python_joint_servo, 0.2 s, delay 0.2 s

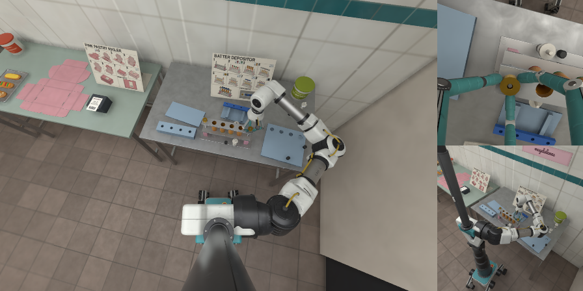R joints 71 49 -66 100 -101 102 167, 500 -195 181, 0 0 -100, 49 87 0, 26, tips 0 -20 199, 17 9 200, -16 10 199. Torso joints 446. Base. Head 0 69. Camera 36 -10 1095, 36 0 -93, 0 -100 -1
arm.servo_j([1.245, 0.847, -1.145, 1.746, -1.764, 1.779, 2.913])
arm.gripper.move(0.026)
arm.move_thumb(0.000, -0.020, 0.199)
arm.move_index(0.017, 0.009, 0.200)
arm.move_middle(-0.016, 0.010, 0.199)
torso.move(0.446)
base.move(0.000, 0.000, 0.000)
head.move(0.000, 1.198)

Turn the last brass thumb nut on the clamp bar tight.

arm.servo_j([1.282, 0.858, -1.198, 1.749, -1.744, 1.746, 2.044])
arm.gripper.move(0.033)
arm.move_thumb(0.000, -0.024, 0.199)
arm.move_index(0.021, 0.011, 0.199)
arm.move_middle(-0.020, 0.012, 0.199)
